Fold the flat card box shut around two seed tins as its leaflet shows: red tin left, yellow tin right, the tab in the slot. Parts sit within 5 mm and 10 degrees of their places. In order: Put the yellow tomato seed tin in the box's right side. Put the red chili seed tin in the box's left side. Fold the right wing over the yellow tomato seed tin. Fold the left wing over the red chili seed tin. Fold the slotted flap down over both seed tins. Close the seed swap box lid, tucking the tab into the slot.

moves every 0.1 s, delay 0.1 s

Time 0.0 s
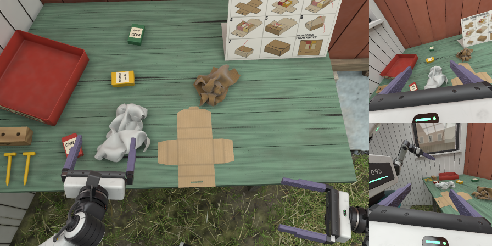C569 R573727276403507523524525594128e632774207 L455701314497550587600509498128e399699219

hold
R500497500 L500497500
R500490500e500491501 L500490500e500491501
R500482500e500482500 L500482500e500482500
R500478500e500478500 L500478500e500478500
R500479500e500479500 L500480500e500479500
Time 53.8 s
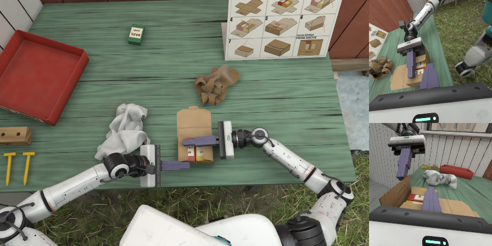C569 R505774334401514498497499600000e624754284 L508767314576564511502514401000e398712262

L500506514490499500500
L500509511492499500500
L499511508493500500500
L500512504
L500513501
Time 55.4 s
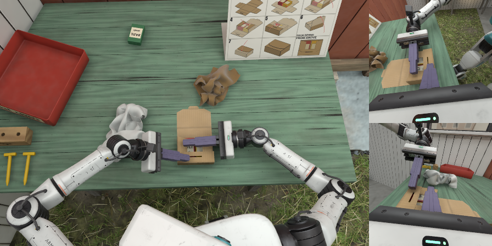C569 R505772335402519497497500600000e627750286 L508773320577563502502501400000e403717267

R506492513500500488500
R500499514499500488500
R497502518499500487500
R497503523500499484500
R497503525500499483500
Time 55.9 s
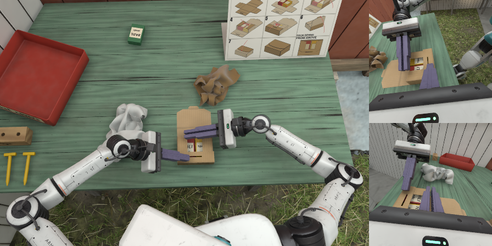C569 R506770343408540497497501600027e625740299 L509773320577563502502501400000e403717268

R496503525499500482500
R497503524499500482500
R497502524500500483500
R498502523500500483500
R498503523499500483500
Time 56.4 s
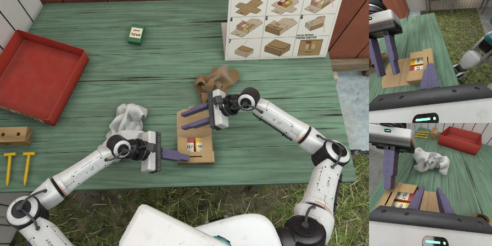C569 R504772356426567495497503600040e612731315 L509773320577563502502501400000e403717268

R498507522499500483500
R499511520500500482500
R500516516500500483500
R501520513500500484500
R502521510500500487500
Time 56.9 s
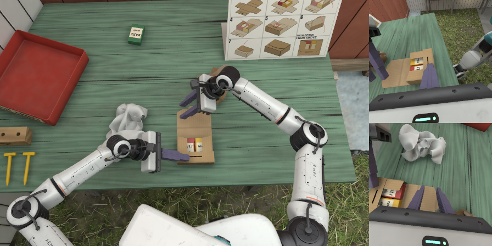C569 R504777367451587494497506600040e593724324 L508773320577563502502501400000e403717268

R501518507500500491500
R500514504500500495500
R500510502
R500506501501500499500
R500503500
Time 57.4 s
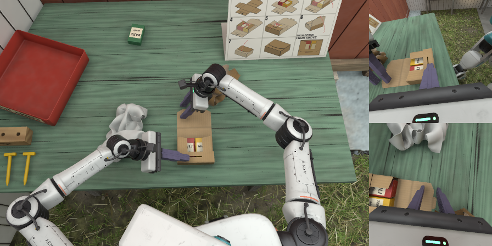C569 R504785369462592494498506600040e587723325 L509773320577563502502501400000e403717268

hold
hold
R500501496
R500500492
R500500492
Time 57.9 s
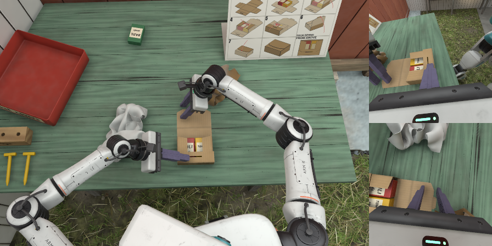C569 R504785368463593494498505600040e588723325 L509773320577563502502501400000e403717268

R500500495
R500498497497499500500
R499495497496499500500
R499485496494500500500
R499475494493500500500
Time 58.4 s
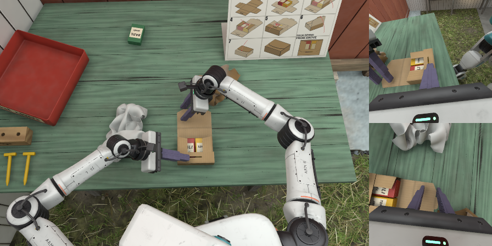C569 R505783367463593491498508600041e588722326 L509773320577563502502501400000e403717268

R499469490493500500500
R499467486492500500500
R500468480492499500500
R500474481493499500500
R500493507
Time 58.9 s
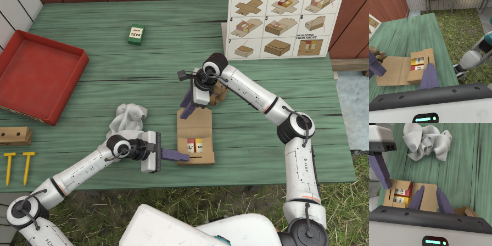C569 R505766360463591480498521598040e587716327 L508773320577563502502501400000e403717267

R501513532500500501500
R508529533502500500500
R514536522504500500500
R515536511505500500500
R512530503505500500500
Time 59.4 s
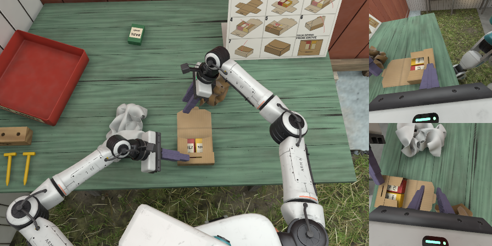C569 R509777371463591481498519598040e584719327 L509773320577563502502501400000e403717268

R506517497
R502504494499501500500
R500491494495500500500
R500481495493500501500
R500471494495502507500
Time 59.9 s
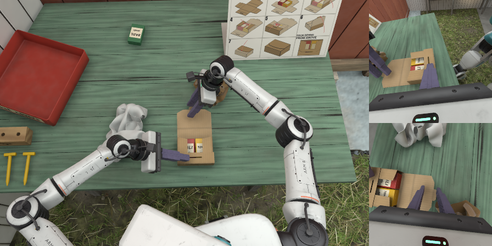C569 R511780369463591480498521598040e586720326 L509773320577563502502501400000e403717268

R501465490499503512500
R503465483502503515500
R503466478504503516500
R503470473504503516500
R502473470503502516500
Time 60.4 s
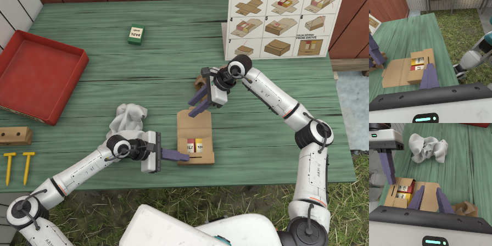C569 R512762360441579485498517598040e609722319 L509773320577563502502501400000e403717267

R502478469503502516500
R503483473503502515500
R502491484501501510500
R500498495
hold
